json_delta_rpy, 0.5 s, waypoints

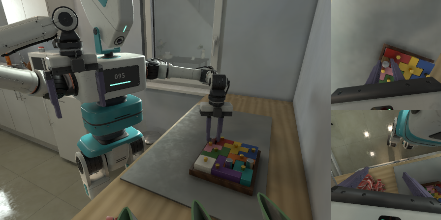R 285 -215 304, 0 0 -100, 0 100 0, 128. L 458 268 77, 0 -1 -100, 68 73 0, 34. Base. Camera 908 -395 537, -70 60 -38, 65 76 -1

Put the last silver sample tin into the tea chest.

{"left": {"position": {"x": -0.1, "y": 0.3, "z": 48.1}, "grip": 0.50}}
